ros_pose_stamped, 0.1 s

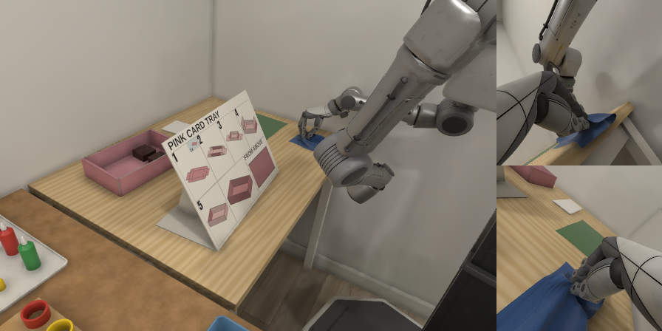R 609 -205 25, 13 11 -99, 89 43 16, 0, tips 17 43 135, 25 55 136, 7 55 135, -11 52 132. L 430 -203 27, 65 -57 -50, -38 32 -87, 0, tips 17 -41 135, 21 -55 136, 7 -53 136, -12 -52 131. Base. Camera -43 835 630, 57 -62 -54, -70 -71 7
right_pose: {position: {x: 0.6091, y: -0.2053, z: 0.0254}, orientation: {x: 0.530, y: 0.844, z: 0.081, w: 0.024}}
right_gripper: {position: 0.0000}
right_thumb: {thumb_x: 0.0172, thumb_y: 0.0428, thumb_z: 0.1348}
right_index: {index_x: 0.0250, index_y: 0.0548, index_z: 0.1358}
right_middle: {middle_x: 0.0072, middle_y: 0.0547, middle_z: 0.1353}
right_ring: {ring_x: -0.0113, ring_y: 0.0517, ring_z: 0.1318}
left_pose: {position: {x: 0.4295, y: -0.2029, z: 0.0273}, orientation: {x: -0.360, y: 0.786, z: -0.458, w: 0.206}}
left_gripper: {position: 0.0000}
left_thumb: {thumb_x: 0.0169, thumb_y: -0.0414, thumb_z: 0.1354}
left_index: {index_x: 0.0215, index_y: -0.0550, index_z: 0.1358}
left_middle: {middle_x: 0.0071, middle_y: -0.0533, middle_z: 0.1361}
left_ring: {ring_x: -0.0115, ring_y: -0.0518, ring_z: 0.1312}
base: {forward: 0.0000, left: 0.0000, turn_left: 0.000}

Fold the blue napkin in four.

right_pose: {position: {x: 0.6087, y: -0.2049, z: 0.0223}, orientation: {x: 0.529, y: 0.844, z: 0.079, w: 0.028}}
right_gripper: {position: 0.0003}
right_thumb: {thumb_x: 0.0201, thumb_y: 0.0662, thumb_z: 0.1250}
right_index: {index_x: 0.0216, index_y: 0.0408, index_z: 0.1299}
right_middle: {middle_x: 0.0063, middle_y: 0.0481, middle_z: 0.1321}
right_ring: {ring_x: -0.0113, ring_y: 0.0525, ring_z: 0.1317}
left_pose: {position: {x: 0.4280, y: -0.2024, z: 0.0246}, orientation: {x: -0.360, y: 0.786, z: -0.457, w: 0.206}}
left_thumb: {thumb_x: 0.0197, thumb_y: -0.0673, thumb_z: 0.1246}
left_index: {index_x: 0.0214, index_y: -0.0405, index_z: 0.1300}
left_middle: {middle_x: 0.0056, middle_y: -0.0445, middle_z: 0.1319}
left_ring: {ring_x: -0.0115, ring_y: -0.0516, ring_z: 0.1311}
base: {forward: -0.0001, left: 0.0000, turn_left: 0.000}
